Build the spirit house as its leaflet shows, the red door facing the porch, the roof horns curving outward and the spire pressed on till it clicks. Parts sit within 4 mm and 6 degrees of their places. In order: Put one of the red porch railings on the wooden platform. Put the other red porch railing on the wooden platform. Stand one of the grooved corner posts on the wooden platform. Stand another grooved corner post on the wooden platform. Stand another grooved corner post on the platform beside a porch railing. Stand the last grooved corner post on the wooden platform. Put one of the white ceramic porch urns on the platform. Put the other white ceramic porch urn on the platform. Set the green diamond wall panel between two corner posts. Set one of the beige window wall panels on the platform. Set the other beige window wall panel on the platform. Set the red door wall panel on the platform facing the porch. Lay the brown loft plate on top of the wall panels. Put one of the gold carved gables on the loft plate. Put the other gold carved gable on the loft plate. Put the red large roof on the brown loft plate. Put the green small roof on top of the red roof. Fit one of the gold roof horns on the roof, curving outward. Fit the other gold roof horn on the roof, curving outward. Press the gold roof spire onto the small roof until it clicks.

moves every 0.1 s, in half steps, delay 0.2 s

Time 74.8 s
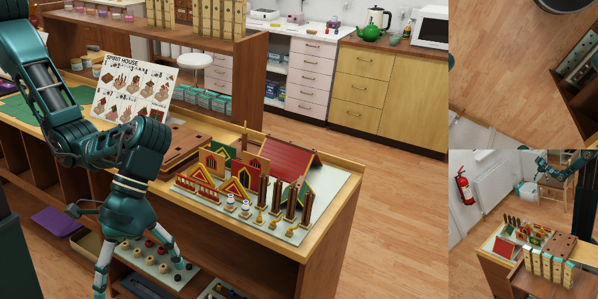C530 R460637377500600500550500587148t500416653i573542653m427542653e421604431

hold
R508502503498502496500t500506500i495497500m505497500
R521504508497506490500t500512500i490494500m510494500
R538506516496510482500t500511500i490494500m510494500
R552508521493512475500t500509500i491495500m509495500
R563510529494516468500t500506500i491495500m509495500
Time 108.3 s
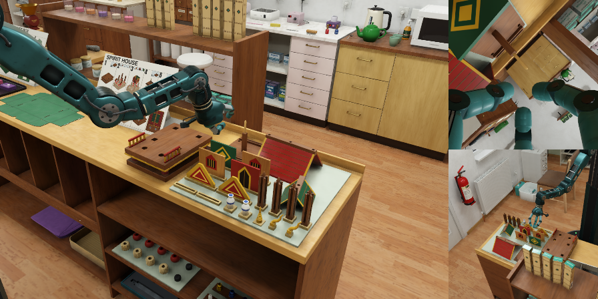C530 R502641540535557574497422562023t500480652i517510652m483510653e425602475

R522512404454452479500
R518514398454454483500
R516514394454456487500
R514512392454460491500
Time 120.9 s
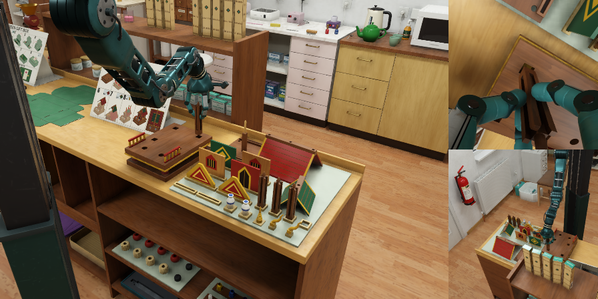C530 R479655581498600497442496419010t500495651i516510651m486508651e448603507

Ri487493493m513491492
Rt500503498i487493493m513491492
R502500500498502500500i487493493m513491492
R502502500496506500500i487493493m513491492
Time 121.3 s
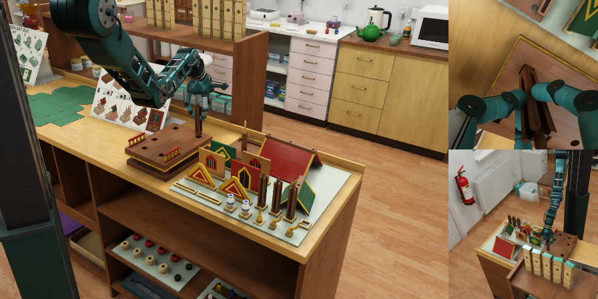C530 R479655581498600497442496419010t500495651i516510651m486508651e448603507

R500502502496508500500i487493493m513491492
R500502502498506498500m513491492
R500504502i487493493m513491492
R500504500m513491492
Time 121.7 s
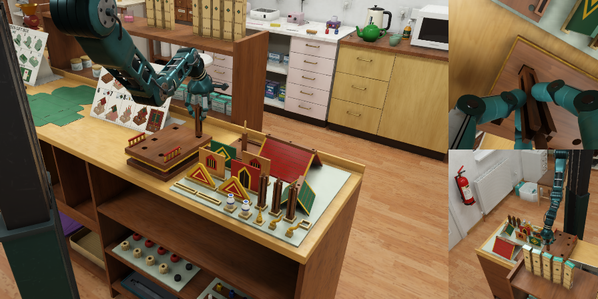C530 R479655581497600495438494422010t500495650i516510651m486508651e448601508

Rm513491492
R500502498m513491492
R500506500m513491492
R500508500m513491492
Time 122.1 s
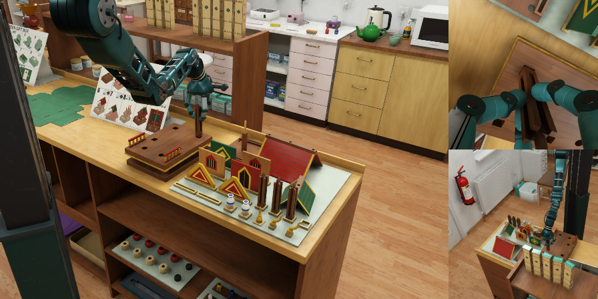C530 R479656582498600495438495422010t500495650i516510651m486508651e448601508

R500510500m513491492
R500510500m513491492
R500510500m513491492
R502510500m513490492
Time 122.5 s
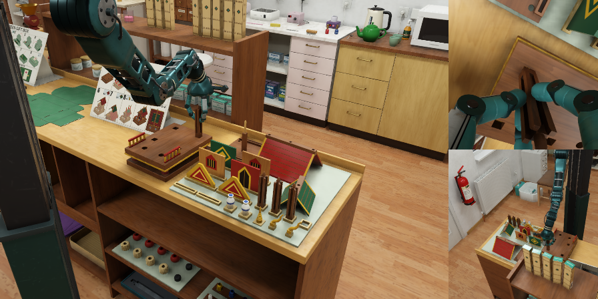C530 R479658582498600495438495422010t500495650i516510651m486508651e448601508

R500512500m513490492
R500510500i487492493m513490492
R500510500m513490492
R500510498m513490492
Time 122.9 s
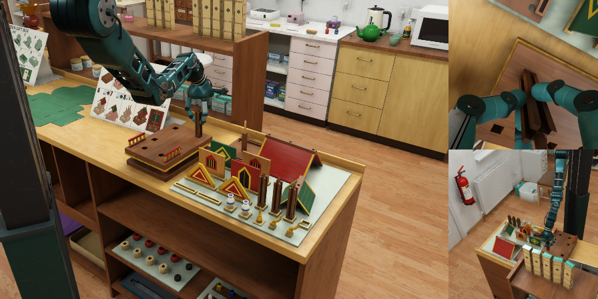C530 R479660582498600495438495422010t500495650i516510651m486508651e448601508

R500506500m513490492
Rm513490492
Rm513490492
Rm513490492
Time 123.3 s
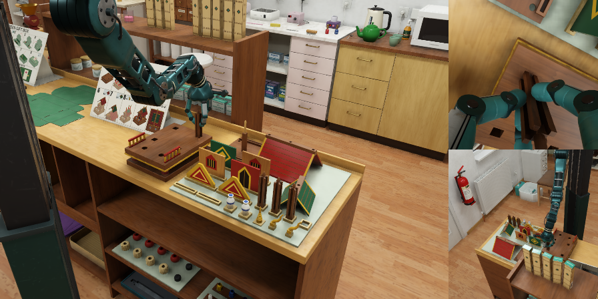C530 R479662582498600495438495422010t500495650i516509651m486508651e448601508

Rt500503499i490494495m510492494
Rt500501500i496498499m503497499
Rt500499500i501500500m499500500
Rt500498500
Rt500498500i501501500m499501500
Rt500497500i502501500m498501500
Rt500492500i505503500m495503500
Rt500485501i509505500m492505500
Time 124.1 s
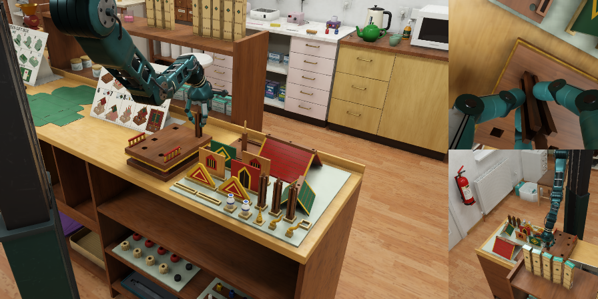C530 R479662582498600495438495422015t500493651i518511652m484509652e448601508

Rt500486501i506504500m494503500
Rt500491501i502501500m498501500
R500498500i498499501m501499501
R500488500i497498501
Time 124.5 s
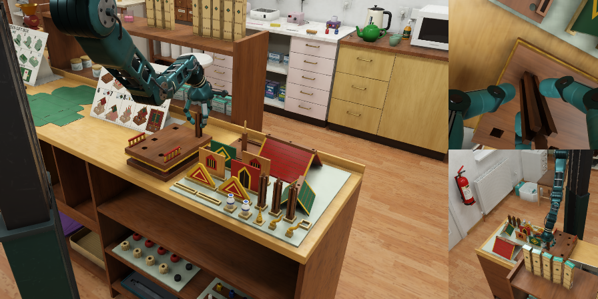C530 R479662582498600495438495422036t500478652i526515652m477513652e448601508

R500474500498500500500i496498500
R500454500
R502434498500502500500
R512418488500506500500t500499500
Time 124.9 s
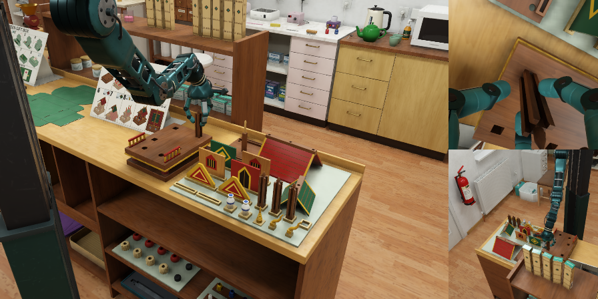C530 R479658582498600494438494422033t500476652i522513653m478513653e448601509

R522416472500512500500
R538446446500522500500
R554482422498530500500
R562504412498534500500
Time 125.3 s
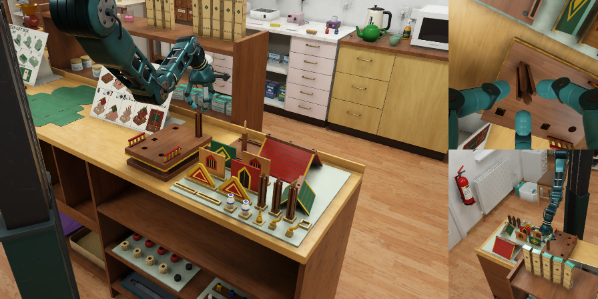C530 R482641578498600496433496426033t500475652i521512652m478512653e450602507

R564510412500536500500
R562512412500536498500
R562512412498536498500
R560512414498534498500
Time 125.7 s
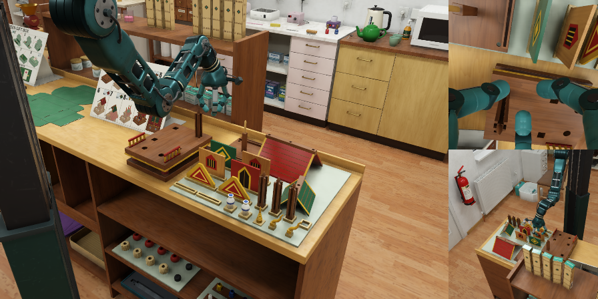C530 R496642559497600497416496446033t500475652i521512652m478512653e453609496

R562510414500534498500
R562510412500536498500
R562510412498536498500
R562512412498534498500
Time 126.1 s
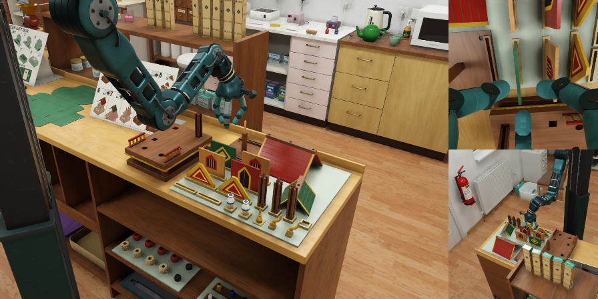C530 R509644540497600498405497469033t500475652i521512652m478512653e457612487

R562512414500534498500
R560512414500536498500
R560510414500536498500
R562510414500534498500
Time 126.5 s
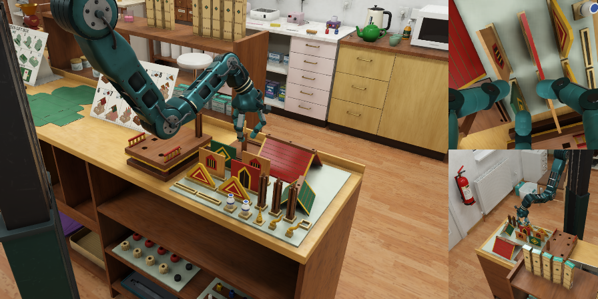C530 R522647521498600498400498496033t500475652i521512652m478512653e461613480

R562510414498534498500
R560510414498536498500
R560510414500536498500
R562510414500534498500
